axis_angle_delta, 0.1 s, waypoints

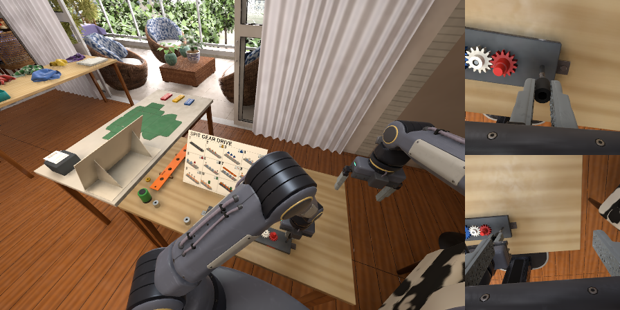R 481 -240 1121, 0 0 -100, 0 -100 0, 110. L 382 -97 876, 0 0 -100, 6 -100 0, 16. Base. Camera 49 26 1598, 66 25 -71, 35 -94 0

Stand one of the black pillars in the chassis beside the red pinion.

right position: 0.0 0.1 0.0; rotation: -0.59 -0.80 0.03 0.1
left position: -0.1 0.0 -0.1; rotation: -0.86 0.50 0.08 0.4; gripper: 0.0
base: 0.0 0.0 0.0
